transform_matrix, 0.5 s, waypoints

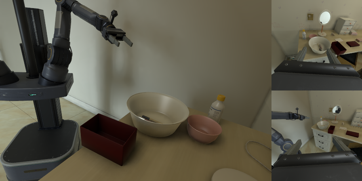R 356 -52 384, 13 94 -32, 99 -15 -2, 110. L 309 559 279, 81 46 -36, 50 -87 1, 70. Camera 1020 449 352, -88 24 -40, 22 97 9
right matrix: 0.067 0.989 0.134 0.356 0.312 -0.148 0.938 -0.052 0.948 -0.021 -0.319 0.384; gripper: 0.110
left matrix: 0.309 0.496 0.811 0.309 0.191 -0.868 0.458 0.559 0.931 0.013 -0.364 0.279; gripper: 0.070

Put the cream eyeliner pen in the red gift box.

right matrix: 0.067 0.989 0.134 0.357 0.312 -0.148 0.939 -0.051 0.948 -0.021 -0.318 0.383
left matrix: 0.406 0.746 0.528 0.455 0.410 -0.665 0.625 0.605 0.817 -0.037 -0.576 0.203; gripper: 0.053
